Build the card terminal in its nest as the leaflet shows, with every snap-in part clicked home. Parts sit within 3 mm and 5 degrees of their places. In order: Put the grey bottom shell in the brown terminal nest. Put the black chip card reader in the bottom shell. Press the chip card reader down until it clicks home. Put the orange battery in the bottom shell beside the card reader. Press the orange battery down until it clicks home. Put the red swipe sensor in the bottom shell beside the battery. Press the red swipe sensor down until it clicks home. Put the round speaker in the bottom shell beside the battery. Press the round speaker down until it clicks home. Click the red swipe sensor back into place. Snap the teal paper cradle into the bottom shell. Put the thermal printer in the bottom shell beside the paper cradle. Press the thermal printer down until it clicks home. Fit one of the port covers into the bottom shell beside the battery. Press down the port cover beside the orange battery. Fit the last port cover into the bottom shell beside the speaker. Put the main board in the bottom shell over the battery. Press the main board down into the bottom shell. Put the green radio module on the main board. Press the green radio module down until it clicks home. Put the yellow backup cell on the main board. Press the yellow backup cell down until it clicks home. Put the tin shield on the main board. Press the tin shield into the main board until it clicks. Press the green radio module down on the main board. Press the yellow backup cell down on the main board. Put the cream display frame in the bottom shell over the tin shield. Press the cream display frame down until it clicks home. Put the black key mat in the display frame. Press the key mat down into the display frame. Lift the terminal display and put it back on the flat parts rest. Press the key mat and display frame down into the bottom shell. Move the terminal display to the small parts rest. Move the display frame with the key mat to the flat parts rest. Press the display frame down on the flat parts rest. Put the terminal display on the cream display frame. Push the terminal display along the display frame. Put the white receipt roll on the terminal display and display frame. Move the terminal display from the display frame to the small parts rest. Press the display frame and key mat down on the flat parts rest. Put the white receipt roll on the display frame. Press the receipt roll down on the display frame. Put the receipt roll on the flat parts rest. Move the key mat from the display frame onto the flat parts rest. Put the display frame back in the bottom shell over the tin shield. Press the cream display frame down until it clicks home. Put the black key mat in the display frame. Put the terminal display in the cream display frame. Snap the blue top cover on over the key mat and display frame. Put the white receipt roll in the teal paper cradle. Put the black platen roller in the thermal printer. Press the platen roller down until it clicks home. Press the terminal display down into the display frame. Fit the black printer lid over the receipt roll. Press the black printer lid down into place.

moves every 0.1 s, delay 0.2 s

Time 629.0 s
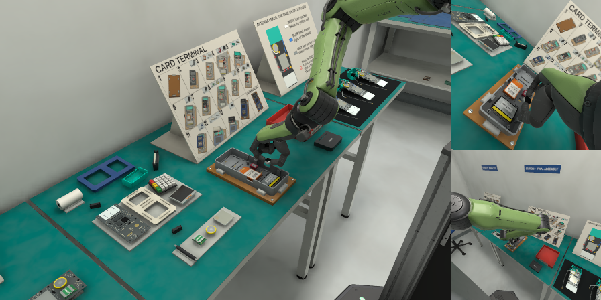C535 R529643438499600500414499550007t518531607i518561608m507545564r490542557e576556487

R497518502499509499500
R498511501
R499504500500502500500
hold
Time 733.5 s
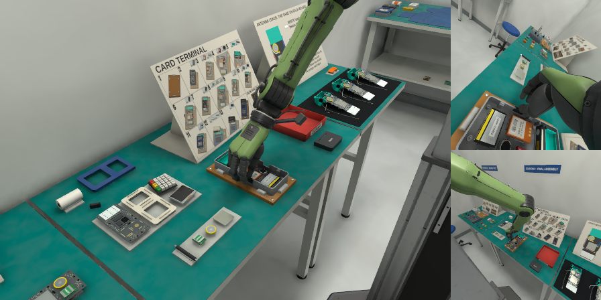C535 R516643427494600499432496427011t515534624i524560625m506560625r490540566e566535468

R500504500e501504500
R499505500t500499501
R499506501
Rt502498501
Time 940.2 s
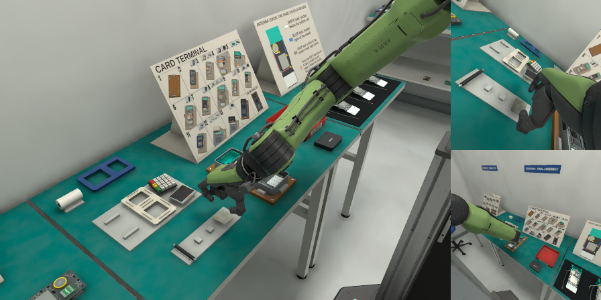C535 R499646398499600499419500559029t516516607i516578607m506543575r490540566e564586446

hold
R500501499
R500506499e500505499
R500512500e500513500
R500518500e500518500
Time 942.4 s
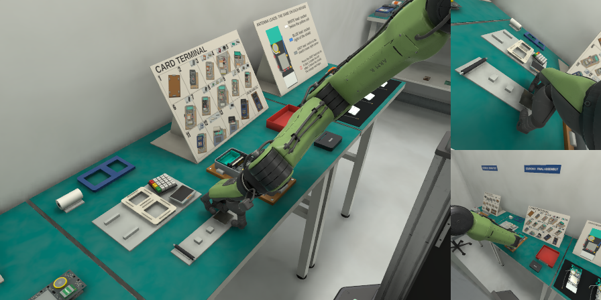C535 R500655397500600499420500560029t515517607i516578607m506543575r490540566e564596445

Rt501499500
hold
R500499500e501497500
R500497500t501498500
R500496500t500499500e500495500
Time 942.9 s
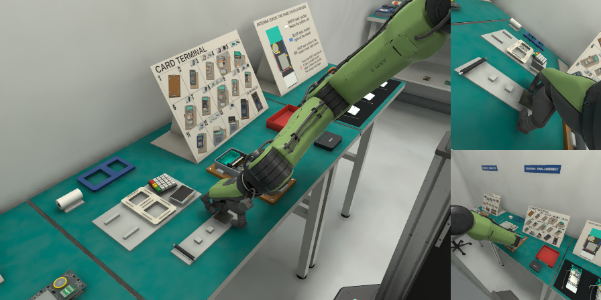C535 R500655397500600499420500560029t516516607i516578607m506543575r490540566e564596445

hold
hold
Rt500501500
hold
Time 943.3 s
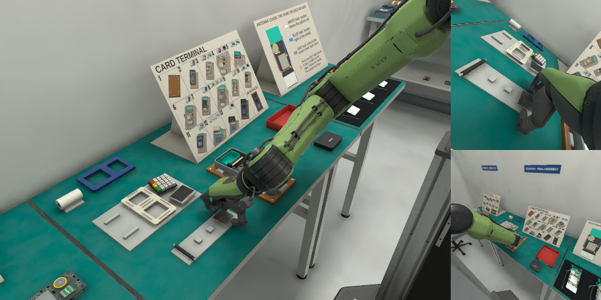C535 R500654397500600499420500560030t516515607i516578607m506543575r490540566e564595445

hold
Rt501506499i501494500
R500500500t501513499i501488500
Ri501488501
Rt500499500i500501500m500500499
Rt500499499i500501499m500500497r500500498
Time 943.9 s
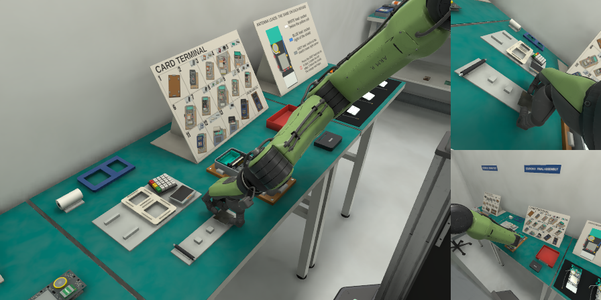C535 R500654397500600499420500560019t517523607i517571608m506543575r490540566e564595445

Rr500500497
Rt500502500i500498500m500500497r500500497
Rt500502500i500498500m500500497r500500497
Rm500500497r500501498
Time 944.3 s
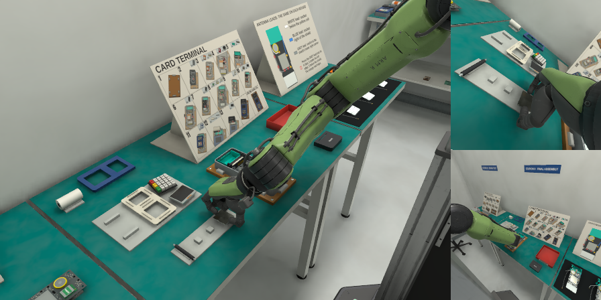C535 R499654397500600499420500560020t517522606i517572607m506543572r490540563e564595445

Rt500502500i500498499
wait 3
R500500500
R500499500
R500498500e500497500
R500497500i500498500
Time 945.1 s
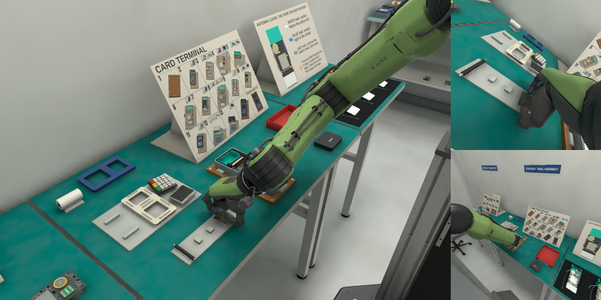C535 R500654397500600499420500560019t517523606i517571607m506543568r490541561e564595445

R500496500e500494500
R500495500
R500495500t500502500i500498500e500494500
R500495500e500494500
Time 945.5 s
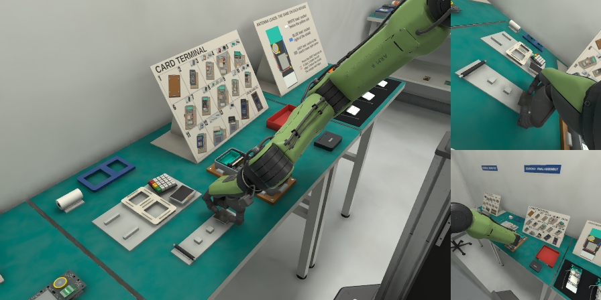C535 R500653397500600499420500560018t517524606i517570607m506543568r490541561e564594445

R500495500
R500496500e500495500
R500496500
R500496500e501495500
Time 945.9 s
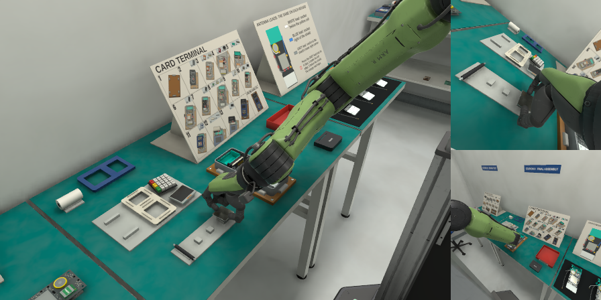C535 R500651397499600499420500560016t517525606i517569607m506543568r490541561e564592445

R500497500
hold
hold
hold
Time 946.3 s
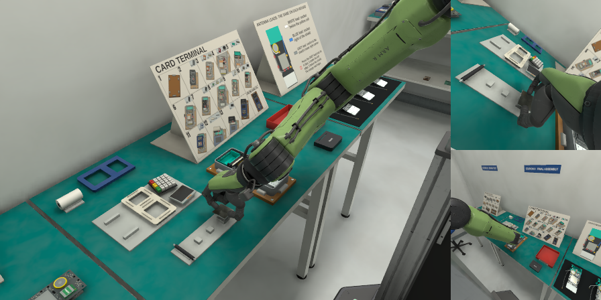C535 R499649398500600499420500560016t517525606i517569607m506543568r490541561e564590445

R500498500e501497500
R500493500e501492500
R501485500e501485500
R501478500e500480500
R500473500e499477501
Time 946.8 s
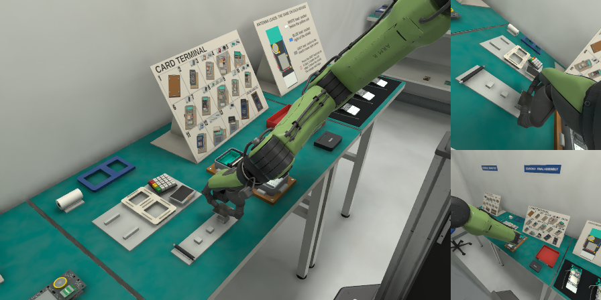C535 R499647398500600499420500560016t517525606i517569607m506543568r490541561e564589445

R500472500e499476501
R500474500e499476500
R500478500e500477500
R500484500e501480499
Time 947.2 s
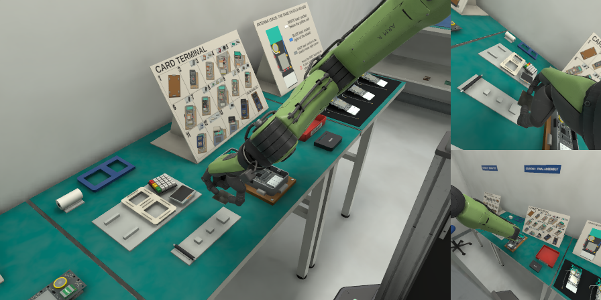C535 R500636397499600499420500560016t517525606i517569607m506543568r490541561e563580445

hold
hold
hold
hold
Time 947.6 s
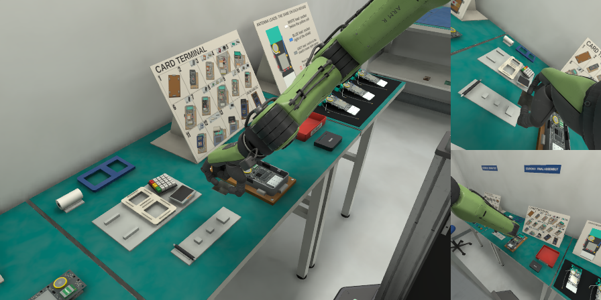C535 R500631398500600499420500560016t517525606i517569607m506543568r490541561e564572445

hold
R504502507
R509506516500501501500
R515510525500501501500
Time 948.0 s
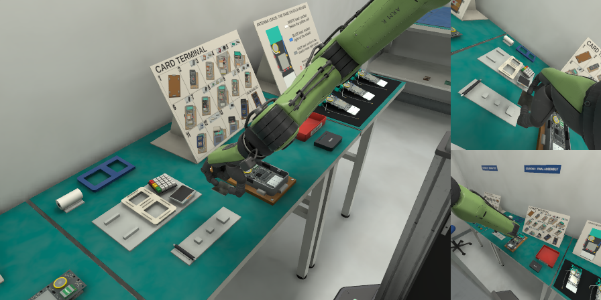C535 R500631398500600499420500560016t517525606i517569607m506543568r490541561e564572445

R519512531501501501500
R523512534
R525510535500501501500
R526508534
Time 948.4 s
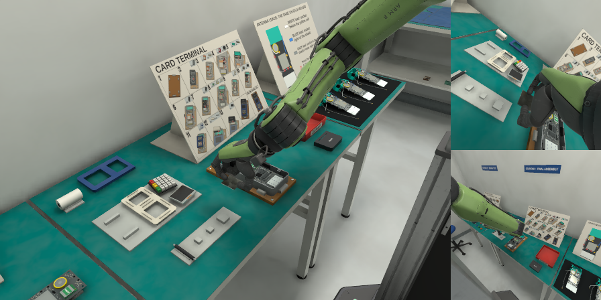C535 R506636409498600500421498561016t517525606i517569607m506543568r490541561e567568454

R527508533
R529507531499500498500
R528505529499500498500
R524503523499500498500
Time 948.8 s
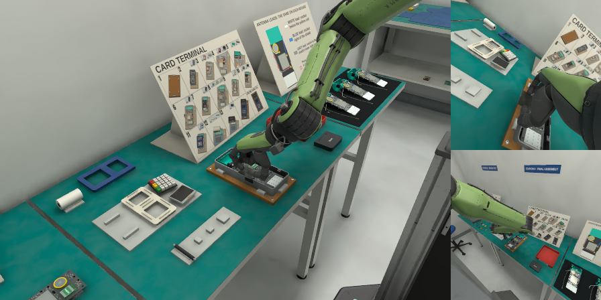C535 R516639423497600500421498561016t517525606i517569607m506543568r490541561e571559466

R518502516499500498500
R510501508
R504500503
hold
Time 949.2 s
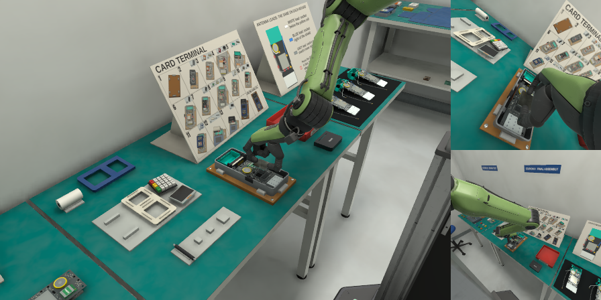C535 R525640432499600498421500561016t517525606i517569607m506543568r490541561e573550474

hold
R501501500500501499500
R501502500
R500501500500501500500
hold
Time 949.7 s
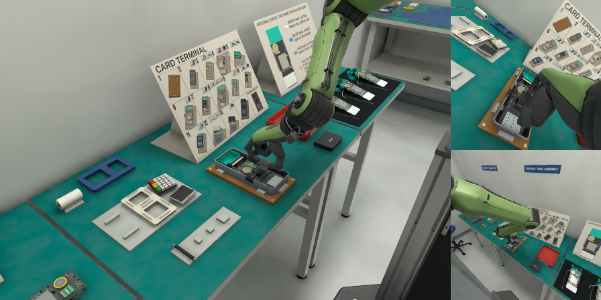C535 R526640432500600498421501561016t517525606i517569607m506543568r490541561e573549475

hold
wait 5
R500502501
R500508501e501507500
R500513500e501514500
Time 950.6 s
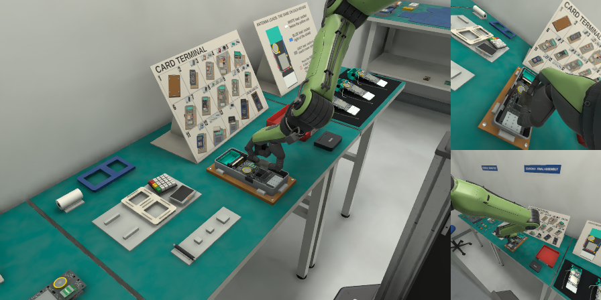C535 R526641432499600498422501562016t517525606i517569607m506543568r490541561e574550474

R501514499e500515500
R501508499
hold
hold
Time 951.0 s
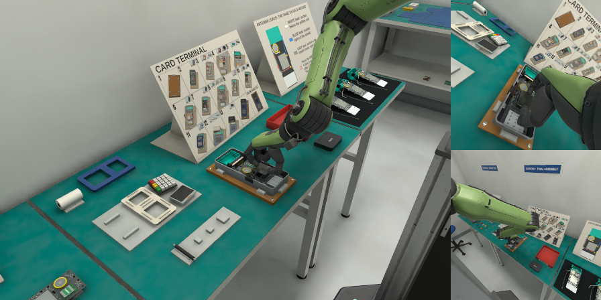C535 R526645433500600498422501562016t517525606i517569607m506543568r490541561e574554474

R500500500
R500501500
R500502500
R500503500e500504500
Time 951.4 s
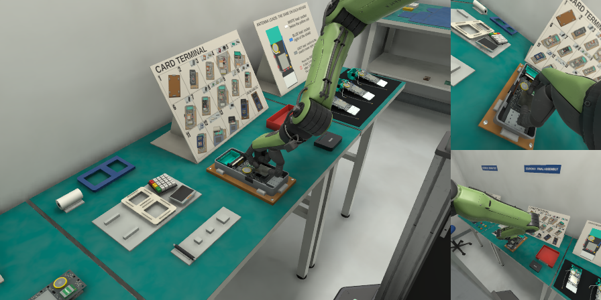C535 R526646433500600498422501562016t517525606i517569607m506543568r490541561e574555474

R500504499
R500504499e499505500
R500503500
R500503500
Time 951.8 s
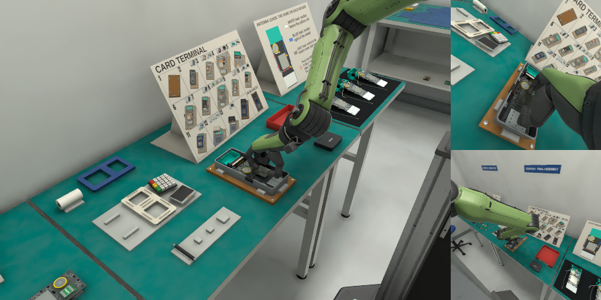C535 R526647433500600498422501562016t517525606i517569607m506543568r490541561e574556474

R500503500e500503500
hold
hold
hold
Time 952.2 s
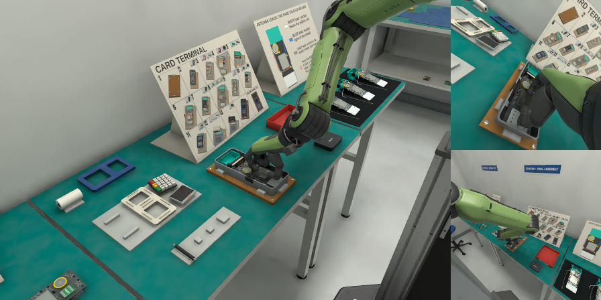C535 R525648433500600498422501562016t517525606i517569607m506543568r490541561e574557474

hold
Ri500499499
Rt500499500i500501500m500500502r500500502
Rt500496500i499504500m500500505r500499504
Rt500495501i499505501m500500505r500499505
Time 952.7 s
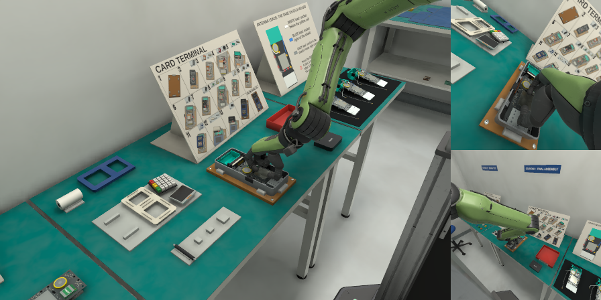C535 R525649432500600498422501562016t517525606i517569607m506543568r490541561e574557474

Rt500496500
Rr500500501
hold
hold
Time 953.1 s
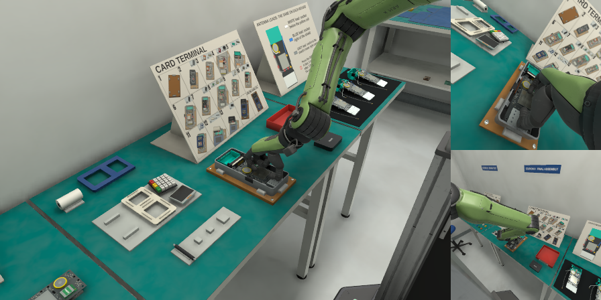C535 R525649432500600498422501562022t516521607i516573608m506543574r490540566e574557474

hold
Ri500501499
hold
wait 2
Ri500499501
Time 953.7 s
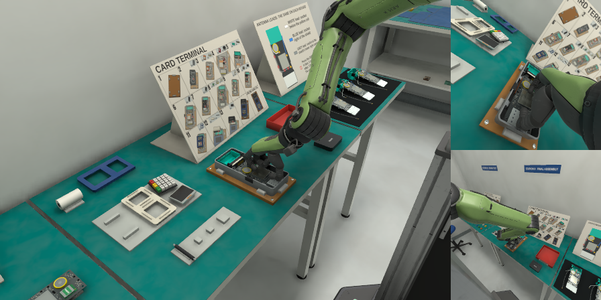C535 R525649432500600498422501562023t517520606i516574607m506543574r490540566e574557474

hold
hold
hold
hold
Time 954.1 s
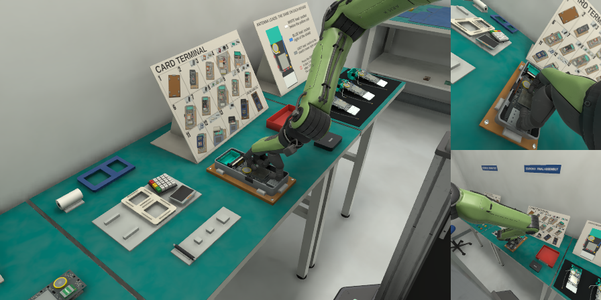C535 R525649432500600498422501562023t517520606i516574608m506543574r490540566e574557474

hold
Ri500500499
hold
hold
hold
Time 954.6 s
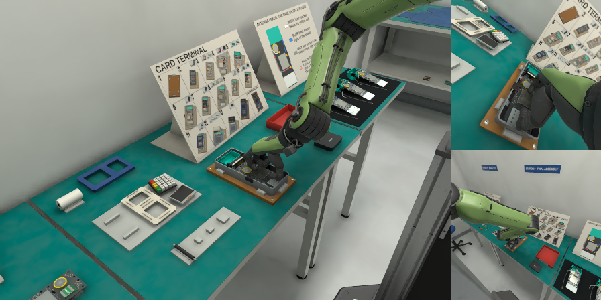C535 R525649432500600498422501562023t517520606i516573608m506543574r490540566e574557474

hold
Ri500500501
R501501500
R501502500
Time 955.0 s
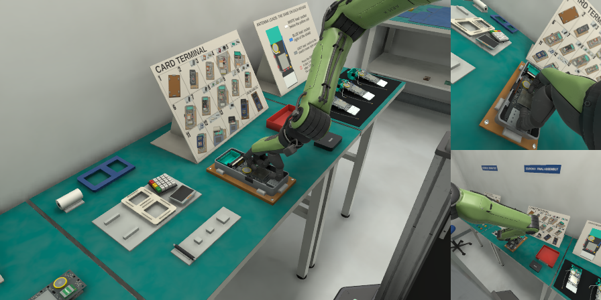C535 R525649432500600498422501562023t517520606i517573607m506543574r490540566e574557474

hold
hold
R500500500500500500500
Ri500501499
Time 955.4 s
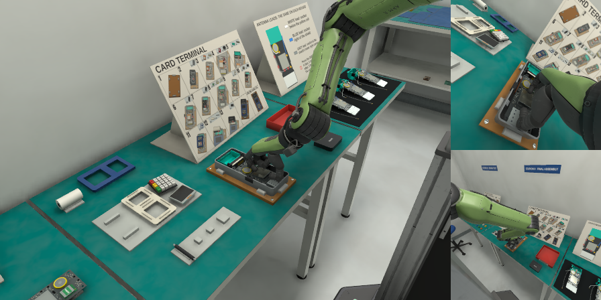C535 R526649433500600498422501562023t517520606i517573608m506543574r490540566e574558474

hold
Rt500497501
Rt499494501i500499500
Rt499493501
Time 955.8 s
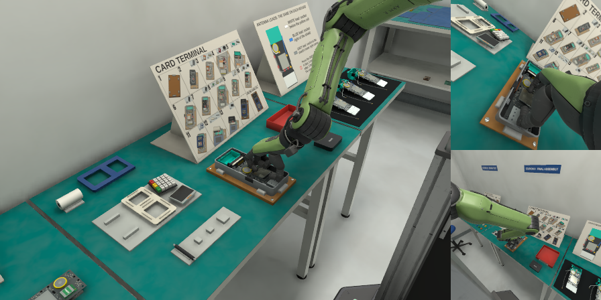C535 R526649432500600498422502562020t517524606i517575607m506543574r490540566e575558474

Rt499492501i499498501
Rt499492501i499499502
R498498500t500492501
R498498500
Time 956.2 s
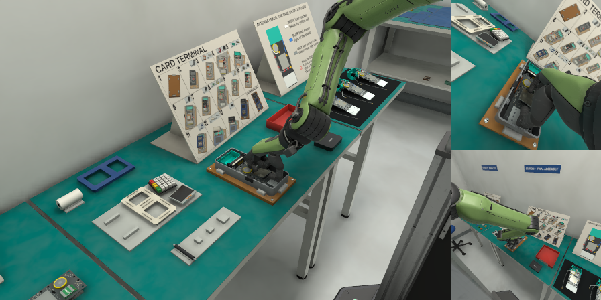C535 R526650433500600498422502562020t517523606i517573607m506543574r490540566e574558474

hold
Ri499501501
Ri500502500
Rt501497499
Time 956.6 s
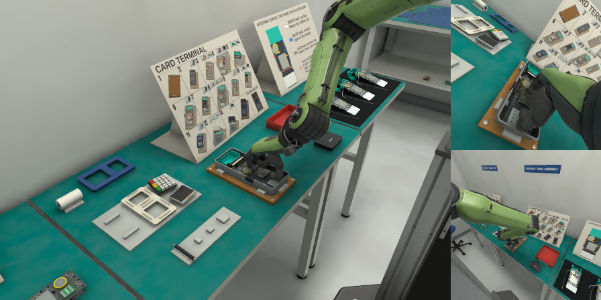C535 R525649433500600498422501562024t516519607i516572608m506543574r490540566e574558474

Rt502497499
Ri499501500
Rt502497499
Rt502496499
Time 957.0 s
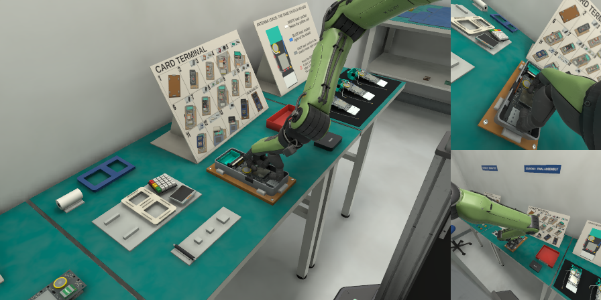C535 R526649433500600498422501562024t517519606i517574608m506543574r490540566e574558474

Rt503495499
hold
R498500500501500500500t502481503i500495500
Rt500474505i499488500
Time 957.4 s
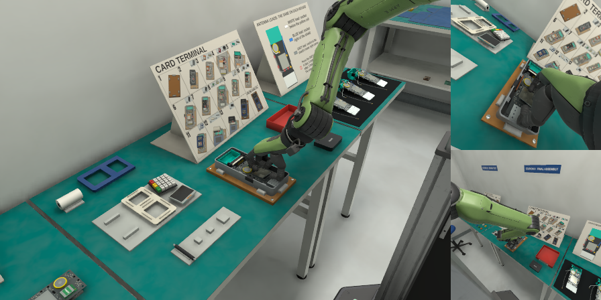C535 R528649431501600496421504561018t517529603i516582608m506543574r490540566e575557475

Rt499469505i499484500
R485501507t499475501i500476500
Rt499478500i501474498
Ri502476496
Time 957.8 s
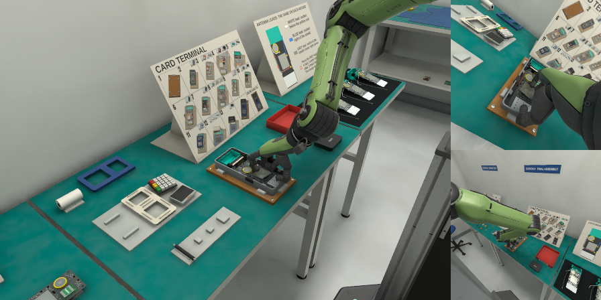C535 R531648430503600494420506559029t519524606i516592608m506543574r490540566e576556476

R499500499501500500500t498477500i501475497
R499500499i501473496
Rt498479499i502472495
Rt497480499i502471494
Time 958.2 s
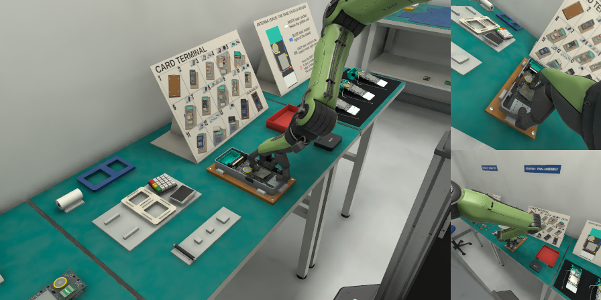C535 R530648430503600493420507559031t519520608i516589609m506543574r490540566e575555476

Rt497483498i503470493
R506499496500500501500t497485498
Rt497487498i503472492
Rt497489498
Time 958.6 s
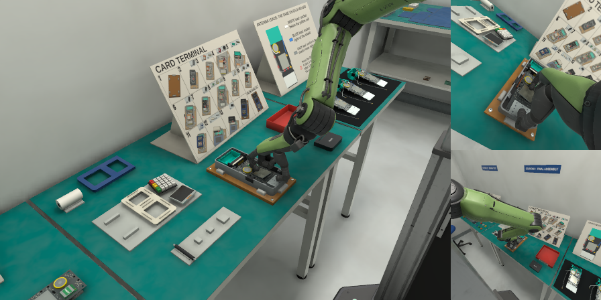C535 R530648431503600493419507559032t519517610i515586610m506543574r490540566e575555476

R507499495i503472491
hold
Ri504474490
hold
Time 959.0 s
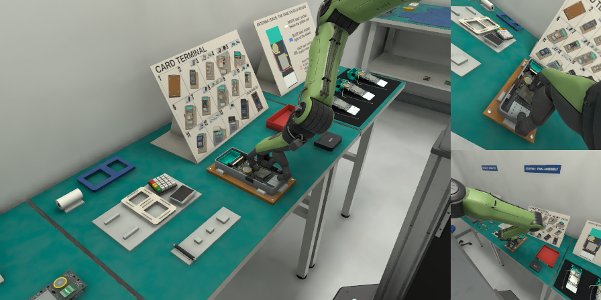C535 R529648431504600492419507558037t517511609i515583610m506543574r490540566e574554477

Rt500496499
Ri504474490
hold
R508500495t501507497i501489498
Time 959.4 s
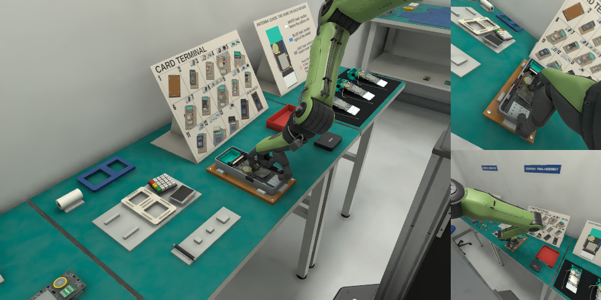C535 R529648431503600493419506558039t516509609i515583610m506543574r490540566e574554476

R506501496t500509498i500494500
R504501498t500509498i500495500
R501501501501501501500t499502500i500493499
R498501503t500504500i502485498m500500499r500500498
